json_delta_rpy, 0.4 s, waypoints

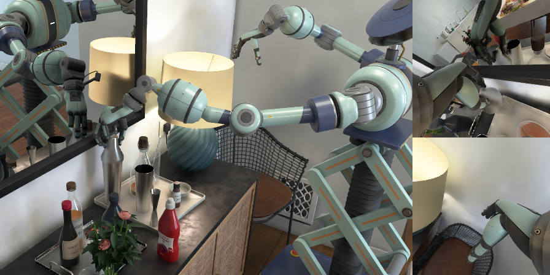R 589 1 397, 0 0 -100, 100 0 0, 96, tips 15 -12 123, 21 106 124, 4 106 125, -13 107 122. L 652 671 225, -2 4 -100, -57 -82 -2, 28, tips 18 -24 124, 24 -64 125, 5 -69 124, -10 -43 56. Camera -317 1546 862, 52 -75 -42, -80 -60 8

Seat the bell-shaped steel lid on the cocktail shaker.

{"right": {"position": {"x": 2.9, "y": 3.3, "z": -1.7}, "rotation": {"roll": -0.2, "pitch": 0.1, "yaw": 0.0}}, "left": {"position": {"x": -2.2, "y": 1.2, "z": 0.6}, "rotation": {"roll": -1.1, "pitch": 1.5, "yaw": 0.2}, "grip": 0.32, "thumb": {"thumb_x": 0.2, "thumb_y": 1.8, "thumb_z": 0.2}, "index": {"index_x": 0.1, "index_y": -1.7, "index_z": 0.4}, "middle": {"middle_x": 0.1, "middle_y": -1.1, "middle_z": 0.1}, "ring": {"ring_x": 0.0, "ring_y": -0.1, "ring_z": 0.0}}}
